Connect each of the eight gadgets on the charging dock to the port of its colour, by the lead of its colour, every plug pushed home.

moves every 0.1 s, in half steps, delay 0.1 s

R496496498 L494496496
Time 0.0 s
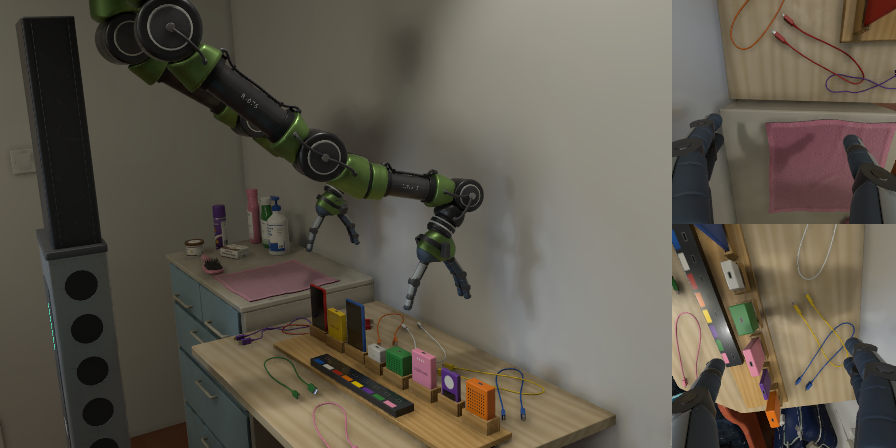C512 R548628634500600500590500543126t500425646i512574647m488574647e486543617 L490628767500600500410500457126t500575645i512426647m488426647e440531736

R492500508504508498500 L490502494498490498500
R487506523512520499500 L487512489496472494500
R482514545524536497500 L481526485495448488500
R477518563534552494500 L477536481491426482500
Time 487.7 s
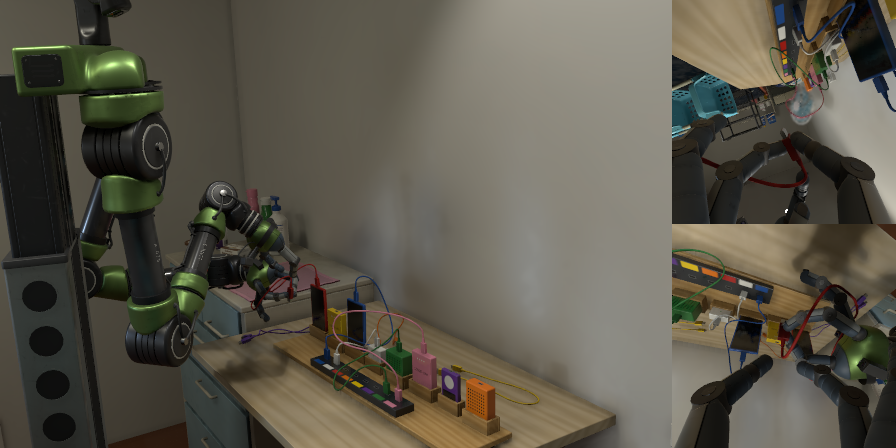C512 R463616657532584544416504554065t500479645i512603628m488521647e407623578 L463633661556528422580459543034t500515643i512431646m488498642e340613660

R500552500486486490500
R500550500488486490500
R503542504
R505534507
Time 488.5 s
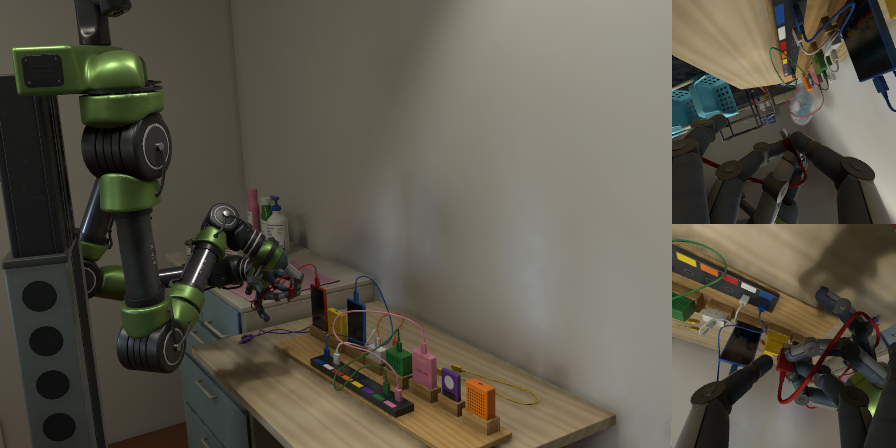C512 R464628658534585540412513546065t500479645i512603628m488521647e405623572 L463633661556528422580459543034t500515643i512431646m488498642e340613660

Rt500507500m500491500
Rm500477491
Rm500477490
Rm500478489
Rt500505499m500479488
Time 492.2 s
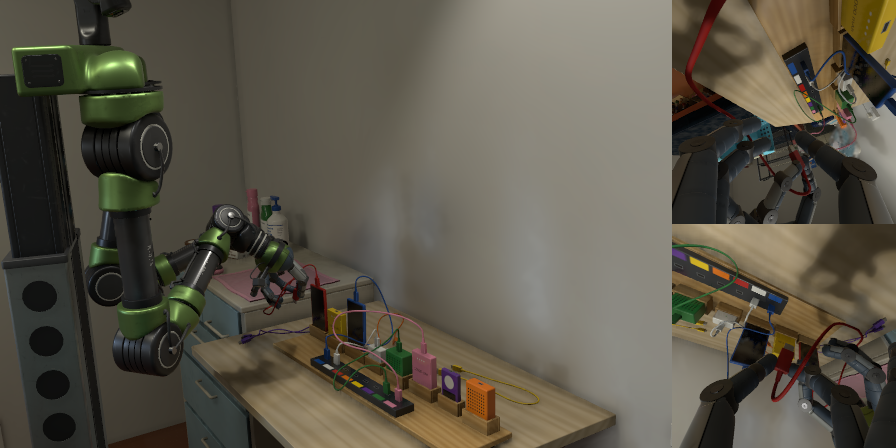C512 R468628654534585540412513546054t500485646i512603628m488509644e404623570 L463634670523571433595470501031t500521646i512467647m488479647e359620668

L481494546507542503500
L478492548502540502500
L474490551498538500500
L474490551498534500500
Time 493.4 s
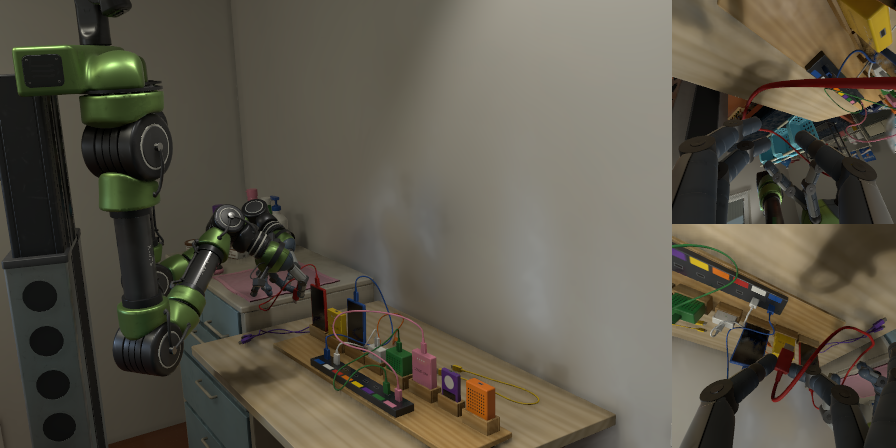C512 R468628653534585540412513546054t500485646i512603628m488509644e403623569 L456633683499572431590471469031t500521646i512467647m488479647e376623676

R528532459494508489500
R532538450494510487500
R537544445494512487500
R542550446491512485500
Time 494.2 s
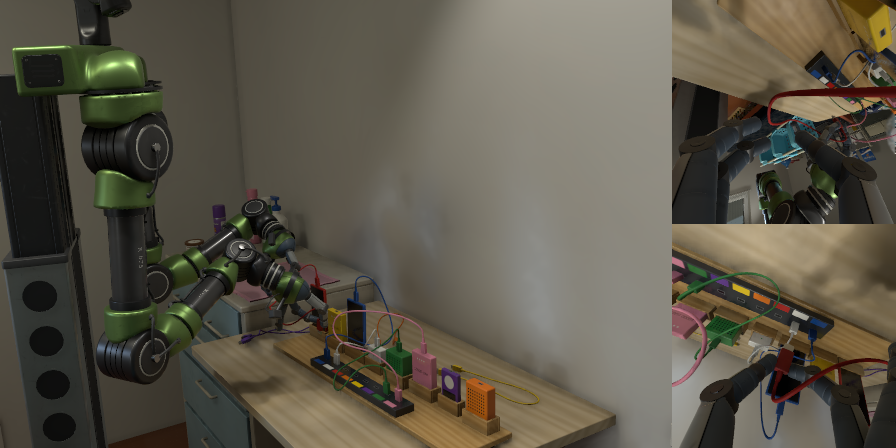C512 R483645640550582528421530554054t500485646i512603628m488509644e399623562 L456633683499572431590471469031t500521646i512467647m488479647e376623676

R548570498494508491500
R541566503497506492500
R532560509
R524550508499502496500
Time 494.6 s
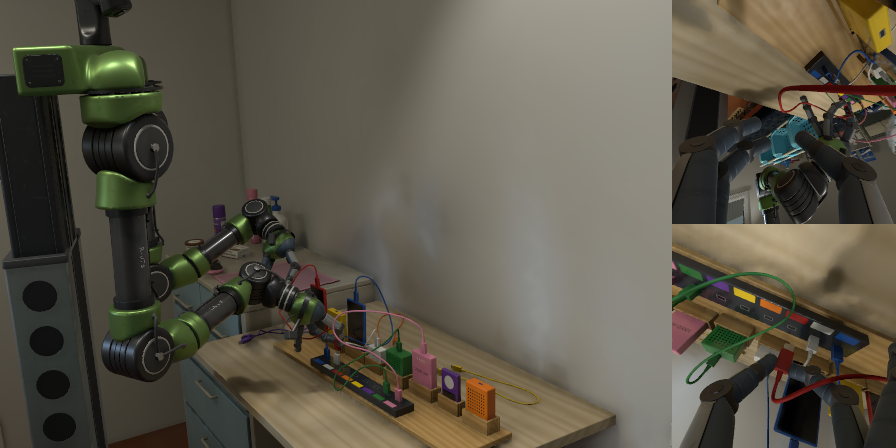C512 R491657641555580524425535557054t500485646i512603628m488509644e400623565 L456633683499572431590471469031t500521646i512467647m488479647e376623676

R515532506
R507516503
hold
hold
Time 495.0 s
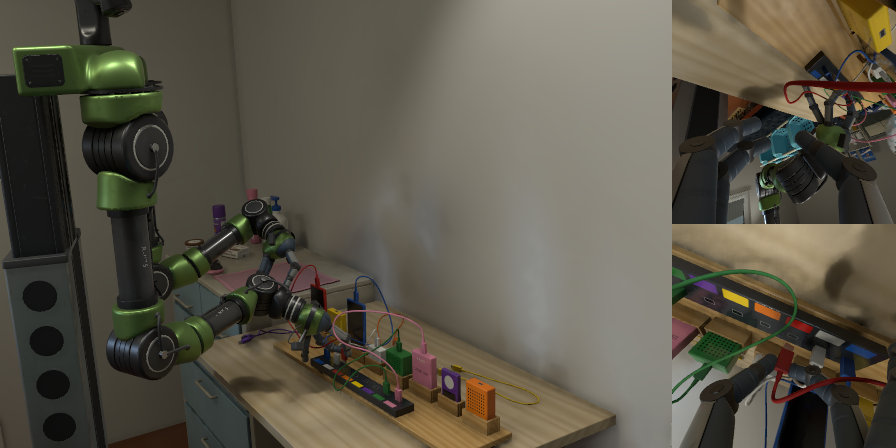C512 R494662642556580523426535557054t500485646i512603628m488509644e401623567 L456633683499572431590471469031t500521646i512467647m488479647e376623676

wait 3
R498498498
hold
hold
R498498498 L496484499
L495468497
L495456497
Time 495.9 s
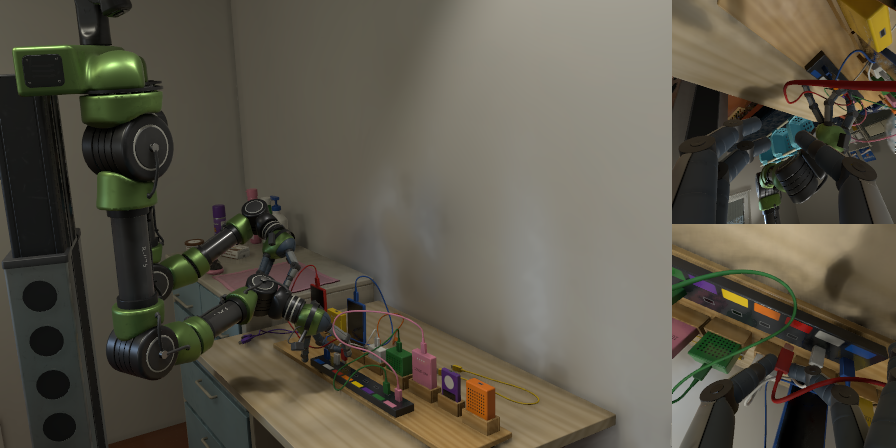C512 R493662642556580523426535557054t500485646i512603628m488509644e401623567 L456632683499572431590471469031t500521646i512467647m488479647e376623676

L495454495
L495468497
L495482497
hold
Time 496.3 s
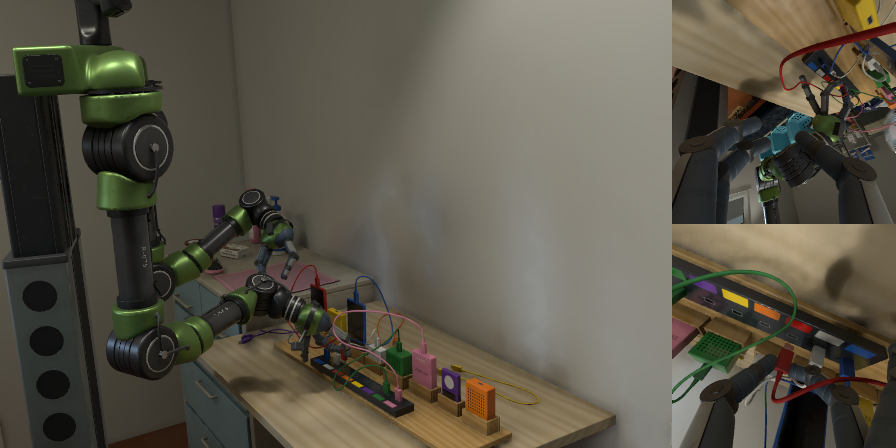C512 R493662642556580523426535557054t500485646i512603628m488509644e401623567 L456625683499572431590471469031t500521646i512467647m488479647e378623678

L498498498
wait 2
R500506500497500496500
R500514502495500493500
R501518504
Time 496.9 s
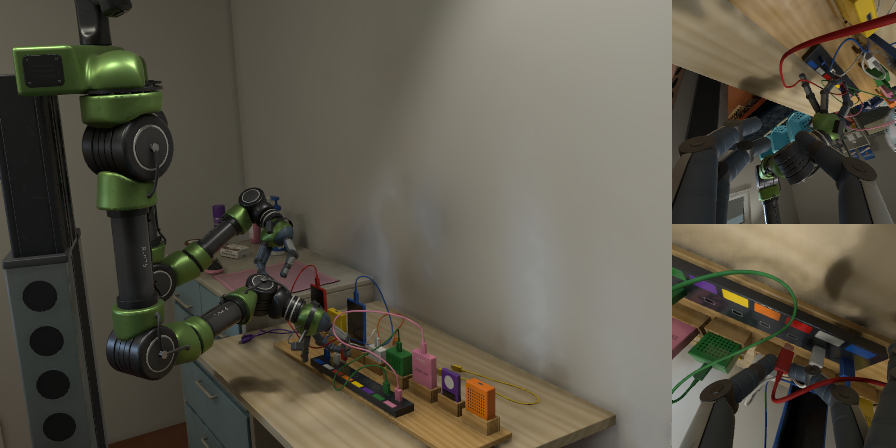C512 R493662642557579523426537557054t500485646i512603628m488509644e402623567 L455625683499572431590471469031t500521646i512467647m488479647e378623678

R500518502
R498514500
R498512498
R500508498500492500500
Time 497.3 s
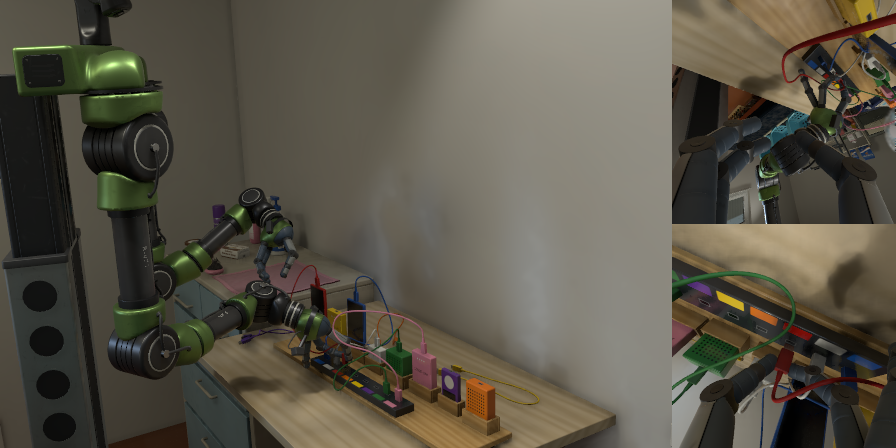C512 R494665642558578521427539556054t500485646i512603628m488509644e402623567 L455625683499572431590471469031t500521646i512467647m488479647e378623678

R500506498500488500500
R498508498500502500500
R496512499500520500500
R498512500500516500500
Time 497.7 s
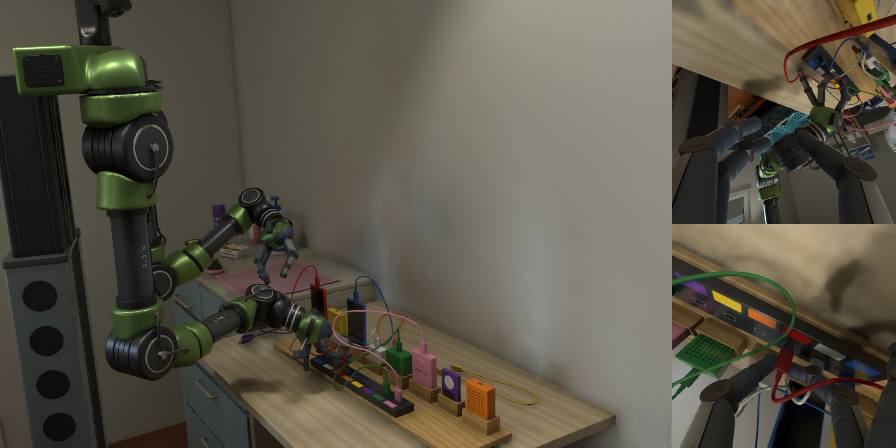C512 R494666642558578523426539555054t500485646i512603628m488509644e402623568 L455625683499572431590471469031t500521646i512467647m488479647e378623678

R500512498500502500500t500502499
R500512498500492500500t500503498
Rt500506497
Rt500514495
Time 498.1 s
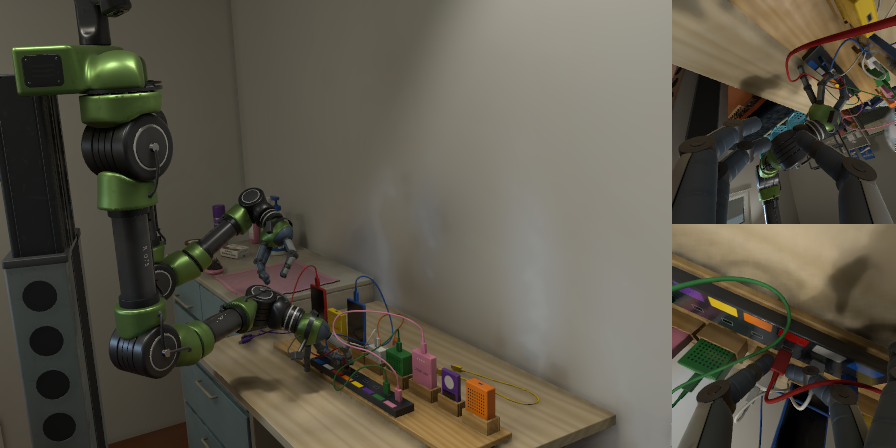C512 R494668643559578522427539557058t500479647i512603628m488505642e402623568 L455625683499572431590471469031t500521646i512467647m488479647e378623678

Rt500520493
Rt500525490
hold
hold
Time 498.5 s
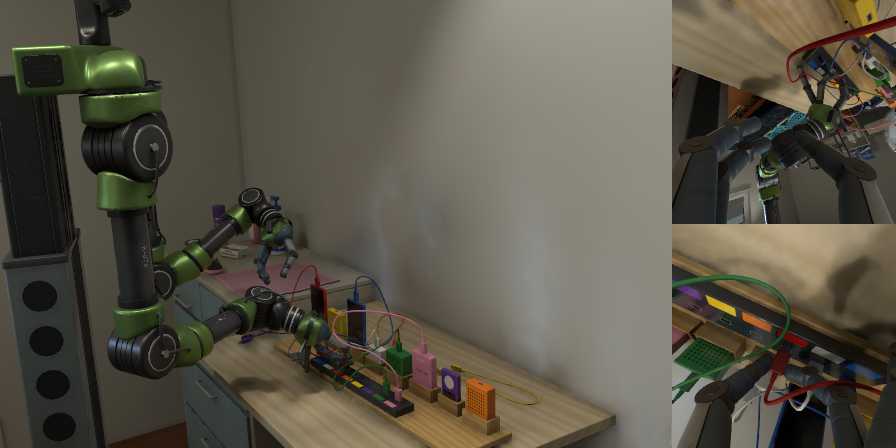C512 R494668642559578522427539556055t500482646i512603628m488507643e402623567 L455625683499572431590471469031t500521646i512467647m488479647e378623678

Rt500504500
R499506496498500502500t500506500
R500508498498498502500t500509499
R500510498498496502500t500516496
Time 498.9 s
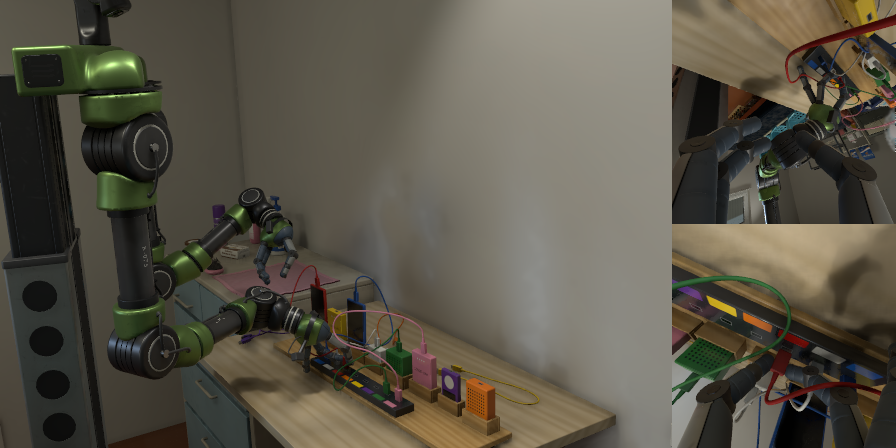C512 R494668642558578522427539556057t500480648i512603628m488505642e402623568 L455625683499572431590471469031t500521646i512467647m488479647e378623678

R497514496500502500500t500521493
R495516497500508500500t500526489
R497518496498506500500
R500518498498498502500
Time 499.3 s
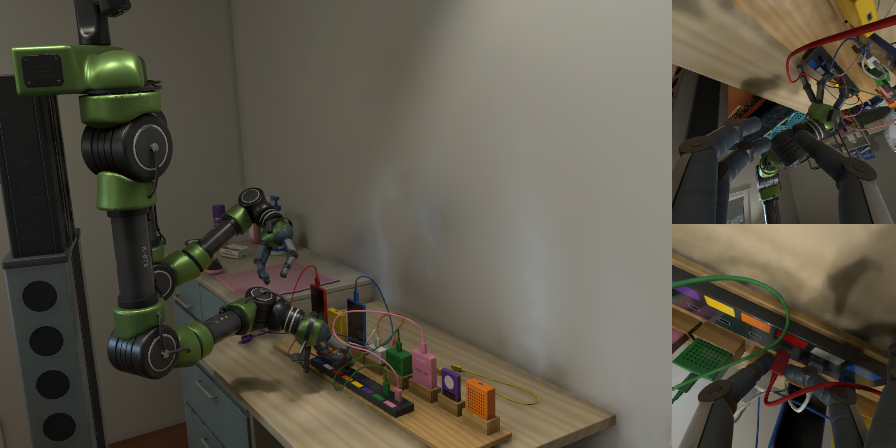C512 R493669642559578521428539557055t500482647i512603628m488507643e402623568 L455625683499572431590471469031t500521646i512467647m488479647e378623678

hold
hold
R499508496498500502500t500506497
R499500496t500508496
